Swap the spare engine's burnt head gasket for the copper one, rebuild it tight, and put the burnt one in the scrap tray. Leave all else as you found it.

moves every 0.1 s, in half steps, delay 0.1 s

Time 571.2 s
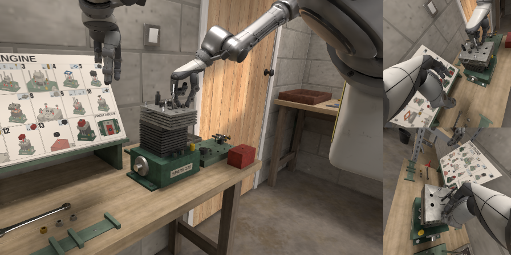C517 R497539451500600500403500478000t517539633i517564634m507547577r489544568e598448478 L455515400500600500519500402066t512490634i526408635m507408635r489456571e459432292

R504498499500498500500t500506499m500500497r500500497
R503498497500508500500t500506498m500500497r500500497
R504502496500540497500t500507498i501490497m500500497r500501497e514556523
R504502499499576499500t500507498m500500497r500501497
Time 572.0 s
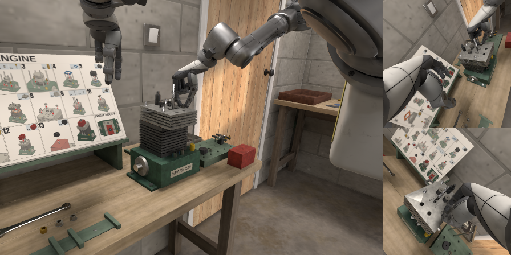C517 R498539451500600499413501549000t517540633i518564635m507547570r489545561e596460482 L455514400500600500519500402066t512490634i526408635m507408635r489456571e459432292

R501500499501608499500t500508498m500501499r500501499
R500498497501606499500t500508498e399496455
R500498497501604499500t500508498e402486446
R500498497503602497500t500507498i500496499
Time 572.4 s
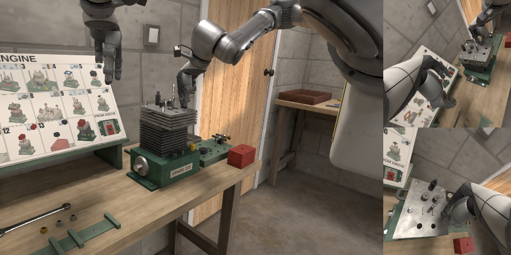C517 R498539451499600498472501596000t517540633i518560633m507548568r489546560e579460475 L455515400500600500519500402066t512490634i526408635m507408635r489456571e459432292

R499498499503568497500t500502499i500499500r500500501
R500498500503522497500t500500499i500501500m500500501
R503498503501468499500t500499500e515492507
R504498502501424499500t500499500i500501500
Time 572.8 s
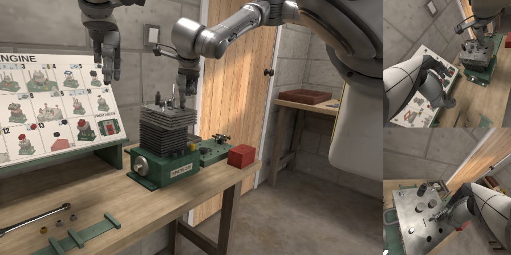C517 R497539451500600500507500600000t517539633i518561634m507548569r489546561e568459469 L454515400500600500519500402066t512490634i526408635m507408635r489456571e459432292

R506498500501400501500i500502500r500499500
R504498499500394503500t500499500e586506545
R503498500499394501500
R503500500499394501500t500499500m500499501r500500501e592508537
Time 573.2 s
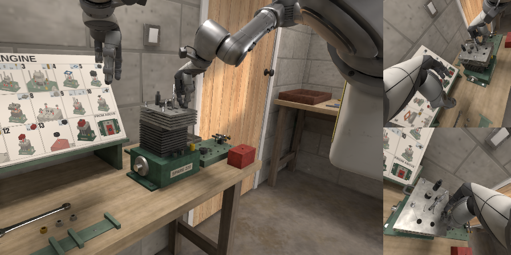C517 R498539451501600500441500581003t516537634i518564634m507548569r489545561e581458476 L455514400500600500519500402066t512490634i526408635m507408635r489456571e459432292

R504500499499394501500
R506498500499394501500t500499500m500500502r500500502e569492517
R506498500497400503500
R503500500497408503500e510446485
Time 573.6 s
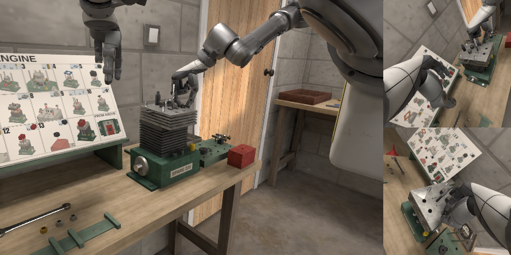C517 R498539451501600501400501509004t516536633i518565634m507548571r489545563e599456481 L455514400500600500519500402066t512490634i526408635m507408635r489456571e459432292

R501498499497428503500t500500501i499505501m499499509r500498509e481426468
R501498501t500502501
R500498503499494501500r500499506
R501498501500500500500i499502500
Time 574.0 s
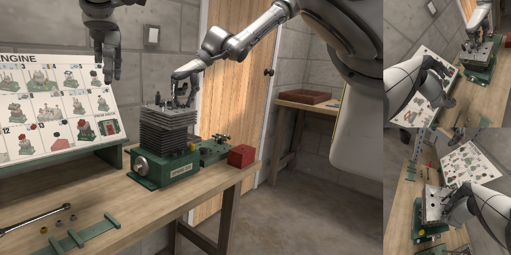C517 R498539451500600500403500477005t516537634i517569635m507547579r489543571e598446477 L455515400500600500519500402066t512490634i526408635m507408635r489456571e459432292

R503498500501498501500t500504499i500497500r500500499
R501498499501500501500t501507497i501492498m500500497r500500497
R502500496500520500500t501506498i501494499r500500497
R503502494499558499500t501506498i501494498m500500496r500500497e513572529
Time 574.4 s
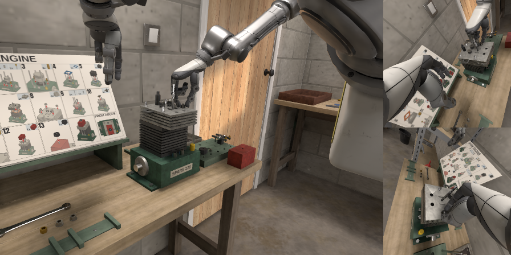C517 R498539451500600500402500479001t517540634i517566635m507547578r489543569e598447478 L455515400500600500519500402066t512490634i526408635m507408635r489456571e459432292

R504500499500590500500t501508498m500500497r500500497
R503498503501606501500t500507498i500494498m500500497r500500497
R500498500501608501500t500506498i501493498m500500497r500500497e439524491
R499498499501606501500t500506498m500500497r500501497
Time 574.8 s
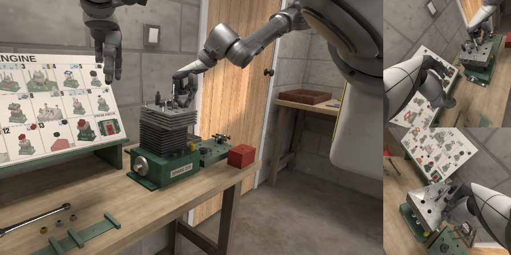C517 R498539451500600499409501541000t517543633i517563634m507547574r489543566e598459482 L455514400500600500519500402066t512490634i526408635m507408635r489456571e459432292

R499500499503606500500t500507498m500500497r500501497e405498466
R500500497501606499500t500509497i500495499m500500497r500501497
R500500497501606499500t501509497i500496499m500501497r500501498e404496454
R497500497501606499500t501510497e404490445
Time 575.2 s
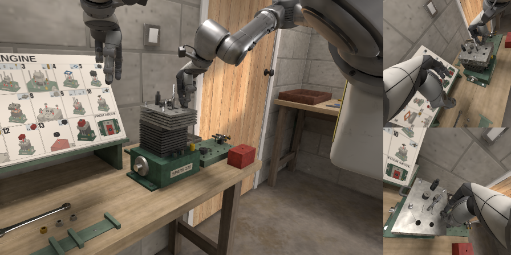C517 R499539451499600499463501593000t517540634i517562634m507547570r489545562e581459476 L455514400500600500519500402066t512490634i526408635m507408635r489456571e459432292

R494500497503588497500t500506498i500498499
R493500498503546497500t500502499i500501500m500499501
R499500501501496499500t500501500r500499501e494496494
R503498503501444499500t500501500i500499500e535492519
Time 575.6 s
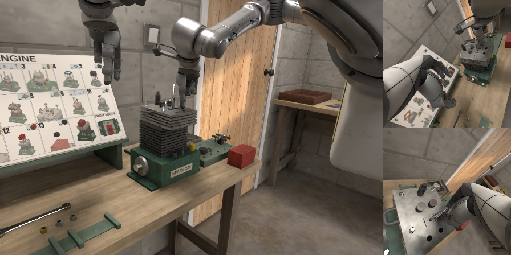C517 R497539451500600499510501599001t517539634i517564634m507547569r489545561e568458468 L454515400500600500519500402066t512490634i526408635m507408635r489456571e459432292

R507498502500410500500t500499500i500501500m500500501
R508500500501396501500t500498500e581504545
R506500500500394503500
R503500500499394501500m500500501r500500501
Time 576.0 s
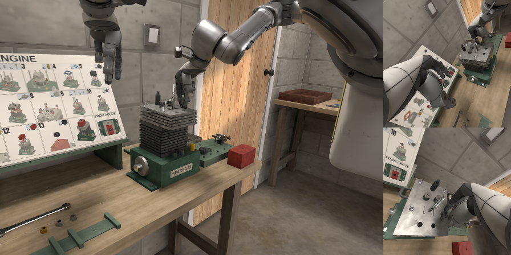C517 R498539451500600500449500586002t516537634i517565634m507547570r489544562e579457474 L455514400500600500519500402066t512490634i526408635m507408635r489456571e459432292

R503500500499394501500t500498500i500501500m500500502r500500502e588506532
R506500500499394501500m500500503r500500502
R506498500499396501500t500497500m500500503r500500503
R504500502499404501500i500500501m500500503r500499503e527466497
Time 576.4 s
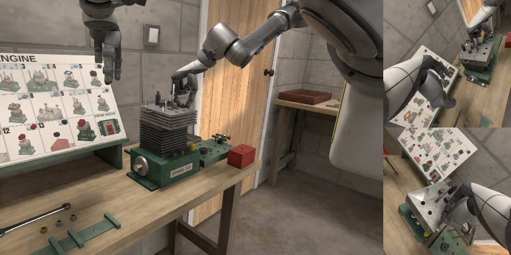C517 R498539451501600501404501526004t516536634i517566634m507547573r489544564e596457481 L455515400500600500519500402066t512490634i526408635m507408635r489456571e459432292

R503500500497414503500t500499501i499505502m500500507r500499507
R501498501497448503500t500503501i499505501
R500498500
Rt501506500
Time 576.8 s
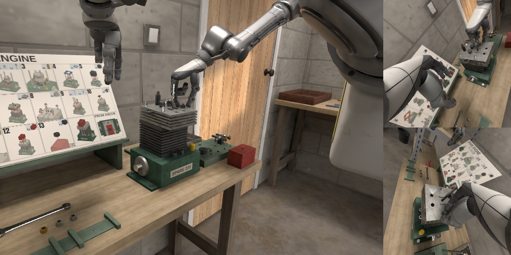C517 R498539451500600500403500478006t516536635i517570635m507547580r489543571e599448478 L455515400500600500519500402066t512490634i526408635m507408635r489456571e459432292

R503498500500496500500t501504500
R501498499500498500500t500505498i500496499m500500499r500500499
R500500497500508500500t501507497i501492498m500500496r500500497
R502502496500540500500t501508497i501492498r500500497e514556523
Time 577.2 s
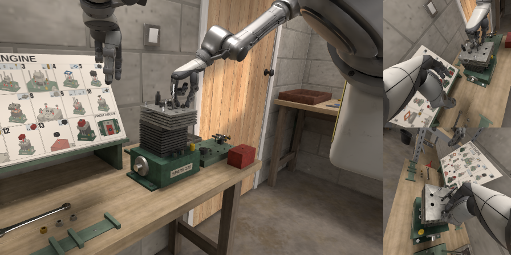C517 R498539451500600500403500477002t517540634i516568635m507547580r489543571e598447478 L455515400500600500519500402066t512490634i526408635m507408635r489456571e459432292

R503500497500574500500t500505498i500496499m500500496r500500497
R503498500500566503500t500506498i500496499m500500497r500500497
R500498500t500505499i501494499m500500497r500500497
Rt500507498i501493498m500500497r500500497
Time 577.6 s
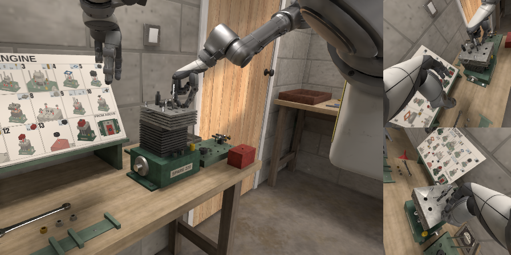C517 R498539451500600500401500516000t517542633i517566634m507547574r489543567e600458482 L455515400500600500519500402066t512490634i526408635m507408635r489456571e459432292

Rt500509497i501493498m500500497r500501497
R501500499500504500500t501510497m500500497r500501497
R501500499500536500500t501510497m500500497r500501497
R501502499500576500500t501510497m500501497r500501498
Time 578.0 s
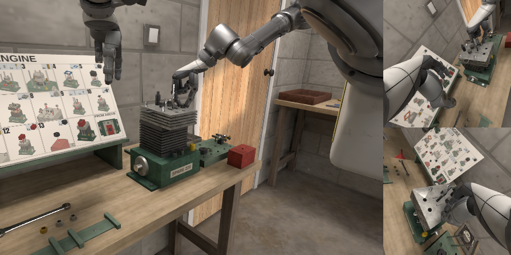C517 R498539451500600500402500521000t517541634i517565634m507547571r489544563e600458482 L455514400500600500519500402066t512490634i526408635m507408635r489456571e459432292

R501502499500598500500t501510497e428514482
R499500499500604500500t501510496r500502499
R499500499501606499500t501511496e401496462
R499500499501606499500t501511497
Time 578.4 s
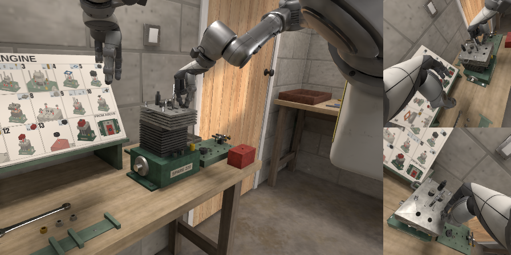C517 R498539451499600499438501579000t517540634i517564634m507548568r489546561e589461479 L455515400500600500519500402066t512490634i526408635m507408635r489456571e459432292

R497498497503606497500t501510497e401500451
R497498497503604497500t501510497
R497498497503572497500t501510497
Rt500505499i499502501
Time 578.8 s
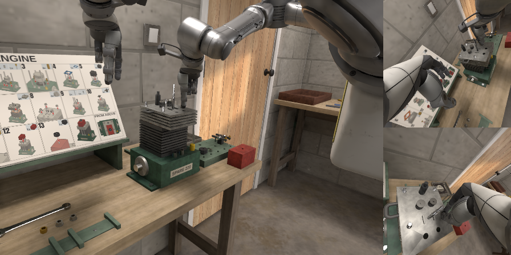C517 R498538450499600499507501600000t517542633i518560633m507548568r489547560e570461471 L455515400500600500519500402066t512490634i526408635m507408635r489456571e459432292

R503502503501506499500t500504499m500500502r500499502
Rt500504499m500500503r500499503
R503504503t500505499i500499500r500499503
Rt500505498m500500502 Lt500501500i499498500m500503499
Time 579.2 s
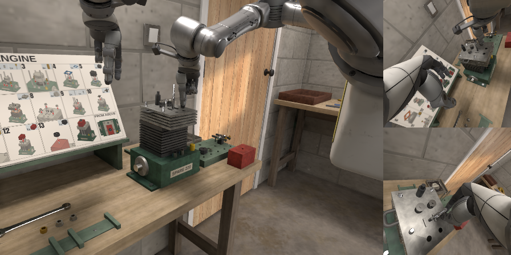C517 R498538450500600500513500599000t517541634i517563634m507548570r489546563e567461469 L455514400500600500519500402066t512490634i526408635m507408635r489456571e459432292

Rt500506498 Lt499506501i497492501m499521491
Rt500506498 Lt498514501i494486501m499538472
Rt500506498 Lt497517499i493485499m500537455
Rt500506498 Lt498512498i496489498m500520463
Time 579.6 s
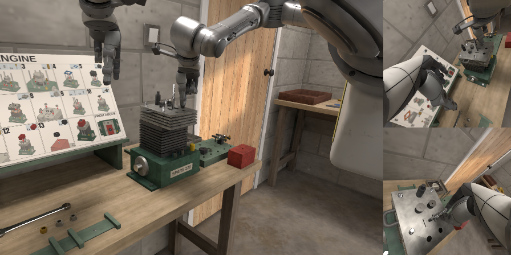C517 R498538450500600500513500599000t517540634i517563634m507548572r489545564e567461469 L455515400500600500519500402067t510502635i521395637m506441614r489456571e459432292

Li497495498m500506478
Lm501502492
Lm501500495
hold
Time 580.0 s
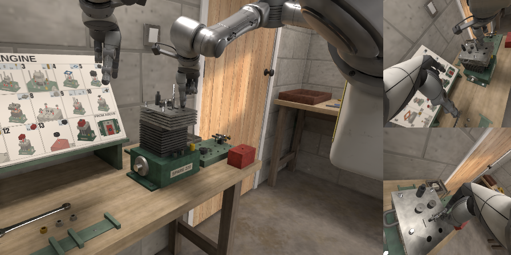C517 R498538451500600500513500599000t517540634i517563634m507548572r489545564e567461469 L455515400500600500519500402073t509510633i517388634m506454583r489456571e459432292

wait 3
R503500500
hold
Rt500505499i500498499
Rt500505499i501497499
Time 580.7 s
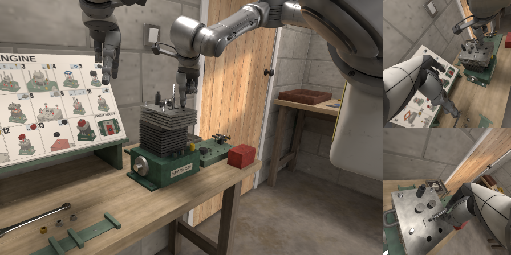C517 R498538450500600500513500599000t517541634i517563634m507548572r489545564e567461469 L455515400500600500519500402074t509510633i517388634m507453580r489456571e459432292

R503498500t500506499
Rt500506499
Rt500505499
Rt500505498
Rt500504498 Lt500498501i499504501
Rt500502500i500499500 L499514496500496500500t501494501i499509501
